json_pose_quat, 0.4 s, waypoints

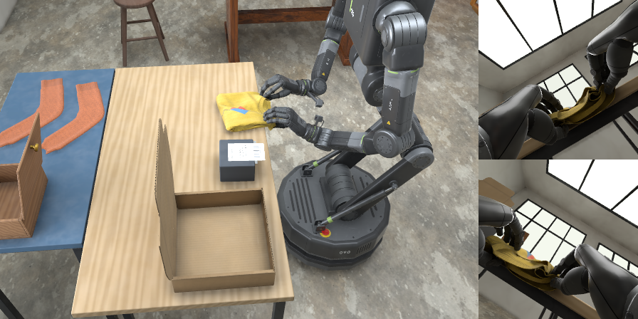R 337 -67 13, 90 23 -38, 36 9 93, 0, tips 14 37 126, 22 52 126, 1 51 127, -12 47 121, -27 49 109. L 337 50 3, 95 -22 -23, -23 6 -97, 28, tips 15 -25 125, 21 -68 126, 4 -68 126, -12 -69 122, -28 -69 109. Base. Camera 527 1268 1088, -5 -69 -73, -100 7 0
{"right": {"position": [0.337, -0.067, 0.013], "rotation": [0.343, 0.509, 0.655, 0.441], "gripper": 0.000, "thumb": [0.014, 0.037, 0.126], "index": [0.022, 0.052, 0.126], "middle": [0.001, 0.051, 0.127], "ring": [-0.012, 0.047, 0.121], "little": [-0.027, 0.049, 0.109]}, "left": {"position": [0.337, 0.050, 0.003], "rotation": [0.386, -0.486, 0.617, -0.485], "gripper": 0.028, "thumb": [0.015, -0.025, 0.125], "index": [0.021, -0.068, 0.126], "middle": [0.004, -0.068, 0.126], "ring": [-0.012, -0.069, 0.122], "little": [-0.028, -0.069, 0.109]}, "base": [0.000, 0.000, 0.000]}

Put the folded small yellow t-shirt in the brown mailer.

{"right": {"thumb": [0.021, 0.081, 0.102], "index": [0.018, 0.028, 0.114], "middle": [0.006, 0.037, 0.120]}, "left": {"position": [0.328, 0.051, 0.006], "rotation": [0.379, -0.491, 0.622, -0.478], "gripper": 0.000, "thumb": [0.016, -0.040, 0.121], "index": [0.021, -0.058, 0.124], "middle": [0.004, -0.061, 0.124], "ring": [-0.013, -0.059, 0.122], "little": [-0.028, -0.062, 0.109]}}
